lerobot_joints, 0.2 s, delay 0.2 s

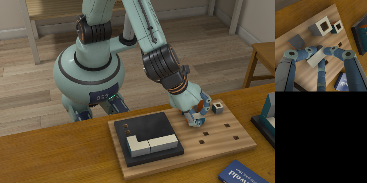R joints 6 15 96 40 57 -43, 538 76 48, 14 50 -85, 95 17 26, 22, tips 0 -20 146, 13 7 144, -18 12 146. Torso joints 30. Base. Camera 979 -424 658, -65 42 -63, 53 85 1
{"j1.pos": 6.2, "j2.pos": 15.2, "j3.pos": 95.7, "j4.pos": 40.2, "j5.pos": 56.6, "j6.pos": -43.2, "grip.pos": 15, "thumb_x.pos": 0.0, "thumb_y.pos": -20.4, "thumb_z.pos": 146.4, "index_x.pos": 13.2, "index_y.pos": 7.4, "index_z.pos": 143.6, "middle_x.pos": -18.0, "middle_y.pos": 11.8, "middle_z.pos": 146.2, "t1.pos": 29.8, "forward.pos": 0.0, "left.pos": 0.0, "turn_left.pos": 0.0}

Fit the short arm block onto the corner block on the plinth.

{"j1.pos": 6.5, "j2.pos": 14.4, "j3.pos": 95.3, "j4.pos": 39.7, "j5.pos": 57.6, "j6.pos": -42.6, "grip.pos": 5, "thumb_x.pos": 0.0, "thumb_y.pos": -14.9, "thumb_z.pos": 144.7, "index_x.pos": 12.8, "index_y.pos": 7.8, "index_z.pos": 144.9, "middle_x.pos": -12.5, "middle_y.pos": 5.8, "middle_z.pos": 143.7, "t1.pos": 29.8, "forward.pos": 0.1, "left.pos": 0.0, "turn_left.pos": 0.0}
